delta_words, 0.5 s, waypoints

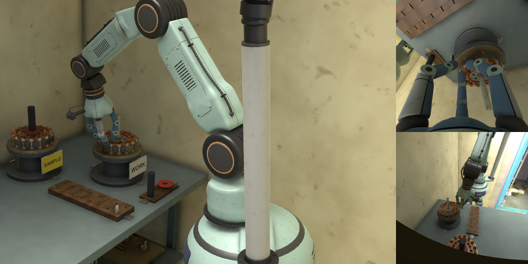R -246 635 1512, 20 97 13, -6 -12 99, 19, tips 0 -18 146, 15 9 146, -14 8 149. Base. Camera 806, 3 37 93, 100 -7 0

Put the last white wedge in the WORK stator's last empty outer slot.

R right 60 down 76 near 166 tipnear 8 ccw 21 tipleft 8 open 1t500499500i500500500m500500499 B500500500
